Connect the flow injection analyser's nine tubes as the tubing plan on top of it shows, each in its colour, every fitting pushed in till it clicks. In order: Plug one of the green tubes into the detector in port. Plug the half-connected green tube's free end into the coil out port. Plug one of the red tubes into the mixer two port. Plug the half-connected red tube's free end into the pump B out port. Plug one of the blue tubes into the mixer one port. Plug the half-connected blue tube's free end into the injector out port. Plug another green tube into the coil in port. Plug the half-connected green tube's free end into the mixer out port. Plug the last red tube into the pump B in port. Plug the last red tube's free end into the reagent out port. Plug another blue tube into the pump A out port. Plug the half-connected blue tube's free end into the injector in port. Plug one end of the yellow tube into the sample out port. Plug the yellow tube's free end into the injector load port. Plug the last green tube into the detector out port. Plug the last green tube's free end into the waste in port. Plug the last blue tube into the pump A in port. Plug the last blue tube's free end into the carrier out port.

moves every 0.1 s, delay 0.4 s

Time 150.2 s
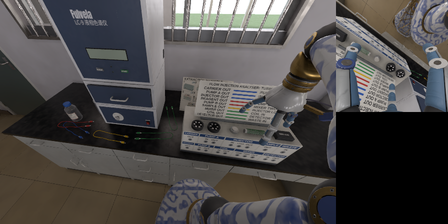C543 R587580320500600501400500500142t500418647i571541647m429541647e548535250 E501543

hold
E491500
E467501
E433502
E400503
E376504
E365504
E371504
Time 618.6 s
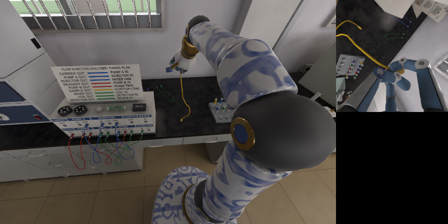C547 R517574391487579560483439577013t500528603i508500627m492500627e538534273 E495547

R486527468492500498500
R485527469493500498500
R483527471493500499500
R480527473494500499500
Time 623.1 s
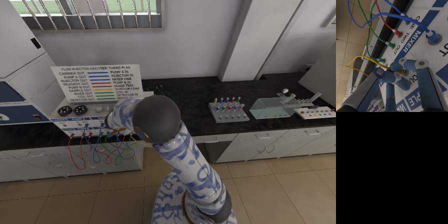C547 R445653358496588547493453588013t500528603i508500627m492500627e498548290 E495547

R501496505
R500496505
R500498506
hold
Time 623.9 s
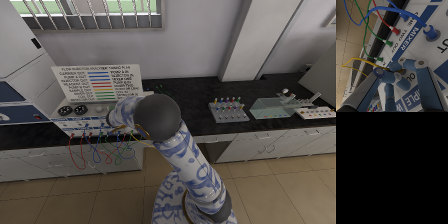C547 R445653361496588547493453588014t500528603i508498626m492498625e498548292 E495547

R501500513
R501500513
R501500513t500500499
R501500511
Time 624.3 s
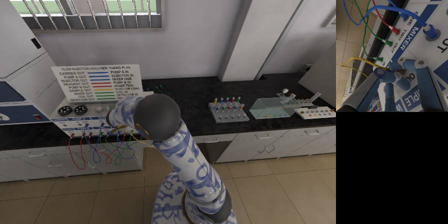C547 R445653362497588547493453588014t500528603i508497625m492497625e498549292 E495547

hold
R501500508t500500501
R500500503t500500501
R500500499
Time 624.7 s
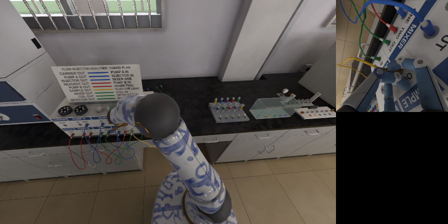C547 R446652364497588547493453588016t500528602i508494623m492494623e498549294 E495547

R500500495
R500500494
R501500496
hold
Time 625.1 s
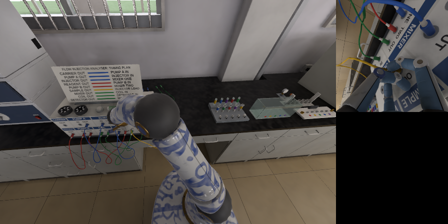C547 R445652364496588548493452588016t500528602i508494623m492494623e498549293 E495547

hold
R500500500
hold
hold
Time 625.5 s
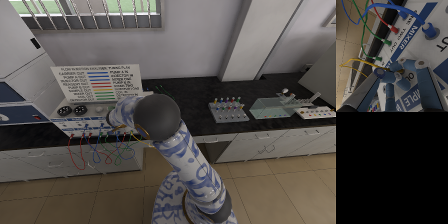C547 R445652361496588547493453588013t500528602i508499626m492499626e498548291 E495547

hold
Ri505503507m494503507
Rt500500498i514509510m486509510
Ri513512510m487513510
Ri514515508m487515508
Ri500503505m500503505
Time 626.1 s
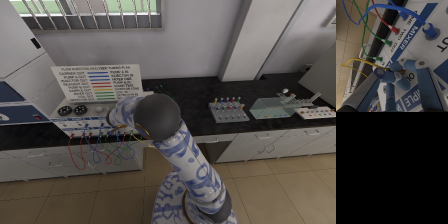C547 R445653361496588547493453588013t500528603i508500627m492500626e498548292 E495547

Rt500500501i493496503m507496503
Ri492494502m508494502
Rt500500501i494496502m506496502
Rt500500501i498499503m502499503
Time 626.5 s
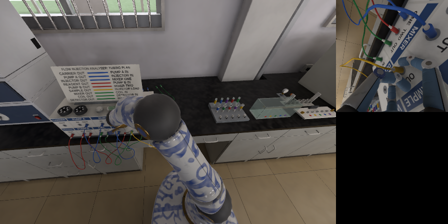C547 R445653361496588547493453588035t500528601i521512638m479512637e498548291 E495547

Ri500500504m500500504
Ri502501504m498501504
hold
R500498500
